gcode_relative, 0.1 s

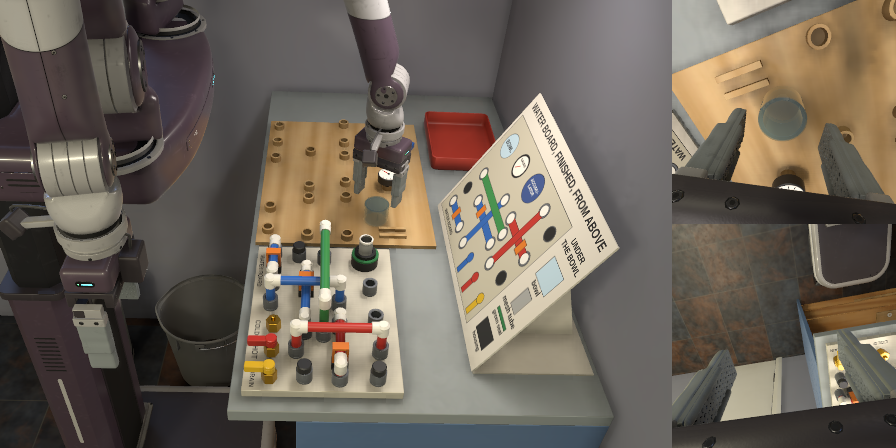R 94 -381 247, 0 0 -100, 0 100 0, 94. L 437 115 74, -1 0 -100, -86 51 1, 68. Base. Camera 322 -905 828, 3 77 -63, 100 -1 4

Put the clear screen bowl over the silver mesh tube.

T2 G91 G1 X-0.2 Y0.6 Z-10.2
